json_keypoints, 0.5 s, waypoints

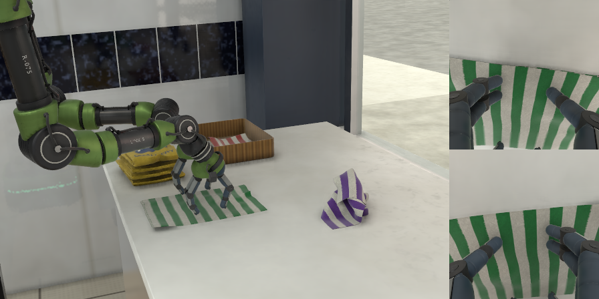R 510 -77 32, -2 6 -100, -100 2 2, 61, tips 0 -39 145, 12 38 147, -12 39 147. L 508 74 33, -2 -6 -100, 100 0 -2, 61, tips 0 40 146, 12 -38 147, -12 -38 147. Base. Camera 148 -1462 644, 27 91 -30, 95 -30 -5
{"right": {"points": [511.9, -84.0, 151.5, 550.1, -77.7, 31.0, 469.5, -76.3, 32.5], "thumb": [0.0, -39.4, 145.4], "index": [11.5, 38.1, 146.9], "middle": [-11.5, 38.5, 146.5]}, "left": {"points": [510.6, 81.3, 152.7, 548.3, 74.3, 32.0, 467.6, 74.6, 33.8], "thumb": [0.0, 39.9, 145.9], "index": [11.5, -37.8, 147.0], "middle": [-11.5, -38.1, 146.9]}, "base": [0.0, 0.0, 0.000]}

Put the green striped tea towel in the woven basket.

{"right": {"points": [511.4, -89.6, 140.1, 550.2, -84.0, 19.7, 469.8, -82.5, 20.8], "thumb": [0.0, -39.5, 145.4], "index": [11.5, 39.1, 146.6], "middle": [-11.5, 38.4, 146.4]}, "left": {"points": [512.3, 82.9, 139.3, 551.7, 76.1, 19.1, 470.3, 76.3, 20.0], "thumb": [0.0, 39.7, 145.9], "index": [11.5, -38.6, 146.8], "middle": [-11.5, -38.5, 146.9]}, "base": [0.1, 0.0, 0.000]}
